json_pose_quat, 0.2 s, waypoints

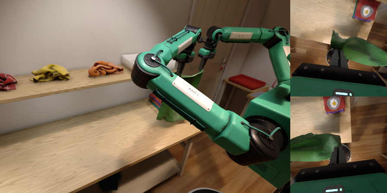R 541 -104 468, 13 0 -99, 1 -100 0, 3. L 539 99 470, 14 0 -99, 0 -100 0, 4. Base. Camera 7 712 757, 70 -51 -51, -56 -83 7
{"right": {"position": [0.541, -0.104, 0.468], "rotation": [0.000, 0.998, 0.003, 0.067], "gripper": 0.003}, "left": {"position": [0.539, 0.099, 0.470], "rotation": [0.002, -0.998, 0.000, -0.068], "gripper": 0.004}, "base": [0.000, 0.000, 0.000]}

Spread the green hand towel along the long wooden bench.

{"right": {"position": [0.541, -0.099, 0.469], "rotation": [0.003, 0.998, 0.004, 0.068], "gripper": 0.000}, "left": {"position": [0.538, 0.103, 0.470], "rotation": [-0.001, -0.998, 0.000, -0.068], "gripper": 0.000}, "base": [-0.004, 0.040, 0.001]}
